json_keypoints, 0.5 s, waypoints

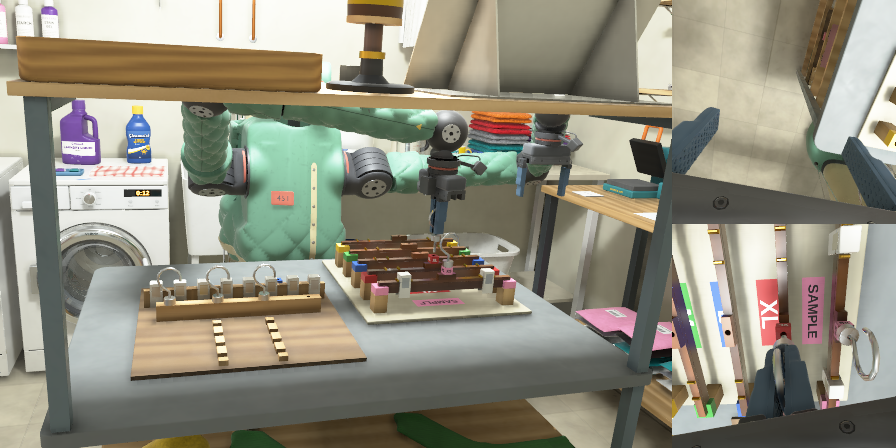R 683 205 166, 0 0 -100, 98 19 0, 4. L 515 565 208, 0 0 -100, 0 -100 0, 110. Base. Camera 1830 -345 500, -93 26 -26, 26 97 5
{"right": {"points": [683.1, 204.7, 285.7, 670.7, 202.5, 165.8, 694.5, 207.1, 165.7]}, "left": {"points": [515.7, 565.1, 327.9, 515.5, 500.1, 207.9, 515.5, 630.1, 207.9]}, "base": [0.0, 0.0, 0.000]}

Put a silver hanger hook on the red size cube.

{"right": {"points": [682.7, 204.2, 279.0, 672.3, 202.4, 159.0, 692.0, 206.2, 158.9]}, "left": {"points": [516.0, 564.8, 328.0, 515.7, 499.8, 208.0, 515.7, 629.8, 208.0]}, "base": [0.0, 0.0, -0.001]}
